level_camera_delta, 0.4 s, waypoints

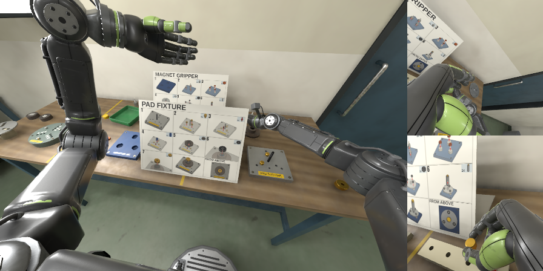R 134 446 546, -74 66 9, 8 -5 100, 6, tips 16 30 124, 16 59 126, 7 43 67, -10 42 60, -21 40 54. L -32 55 387, 99 7 -8, -4 -42 -91, 96, tips 15 12 123, 21 -106 124, 4 -106 125, -13 -107 122, -28 -104 102. Base. Head 10 44. Camera 1429, 0 69 72, 100 0 0

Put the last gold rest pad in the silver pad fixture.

R580500460500519500494t501505499i501495499m500500500r501499499l501500500 L500500500500500500500 B500500500
